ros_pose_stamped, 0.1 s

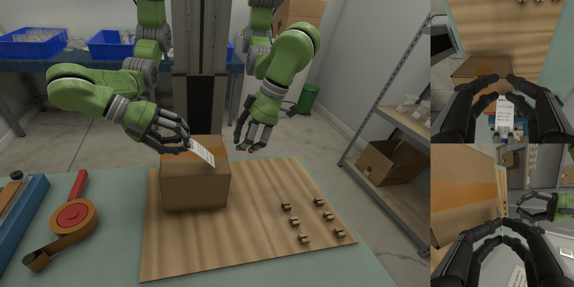R 511 -121 1045, 8 84 -53, 5 53 85, 0, tips 18 -6 146, 18 6 145, -18 6 146, -18 -6 146. L 512 39 1024, -1 -26 -97, 100 -5 0, 12, tips 18 14 146, 18 -13 146, -18 -14 146, -18 14 146. Base. Camera 917 -145 1365, -76 19 -62, 19 98 7
right_pose: {position: {x: 0.5106, y: -0.1215, z: 1.0453}, orientation: {x: 0.042, y: 0.873, z: 0.485, w: 0.025}}
right_gripper: {position: 0.0000}
right_thumb: {thumb_x: 0.0183, thumb_y: -0.0060, thumb_z: 0.1456}
right_index: {index_x: 0.0184, index_y: 0.0056, index_z: 0.1454}
right_middle: {middle_x: -0.0184, middle_y: 0.0056, middle_z: 0.1457}
right_ring: {ring_x: -0.0184, ring_y: -0.0058, ring_z: 0.1456}
left_pose: {position: {x: 0.5121, y: 0.0388, z: 1.0243}, orientation: {x: 0.720, y: 0.681, z: -0.094, w: 0.091}}
left_gripper: {position: 0.0116}
left_thumb: {thumb_x: 0.0183, thumb_y: 0.0142, thumb_z: 0.1464}
left_index: {index_x: 0.0184, index_y: -0.0135, index_z: 0.1463}
left_middle: {middle_x: -0.0184, middle_y: -0.0136, middle_z: 0.1463}
left_ring: {ring_x: -0.0184, ring_y: 0.0137, ring_z: 0.1464}
base: {forward: 0.0000, left: 0.0000, turn_left: 0.000}

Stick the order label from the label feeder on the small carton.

right_pose: {position: {x: 0.5060, y: -0.1152, z: 1.0459}, orientation: {x: 0.026, y: 0.874, z: 0.485, w: 0.014}}
right_thumb: {thumb_x: 0.0183, thumb_y: 0.0033, thumb_z: 0.1411}
right_index: {index_x: 0.0184, index_y: -0.0074, index_z: 0.1392}
right_middle: {middle_x: -0.0184, middle_y: -0.0091, middle_z: 0.1386}
right_ring: {ring_x: -0.0184, ring_y: 0.0090, ring_z: 0.1384}
left_pose: {position: {x: 0.5120, y: 0.0388, z: 1.0243}, orientation: {x: 0.720, y: 0.681, z: -0.094, w: 0.091}}
left_thumb: {thumb_x: 0.0183, thumb_y: 0.0143, thumb_z: 0.1465}
left_index: {index_x: 0.0184, index_y: -0.0138, index_z: 0.1465}
left_middle: {middle_x: -0.0184, middle_y: -0.0139, middle_z: 0.1464}
left_ring: {ring_x: -0.0184, ring_y: 0.0142, ring_z: 0.1462}
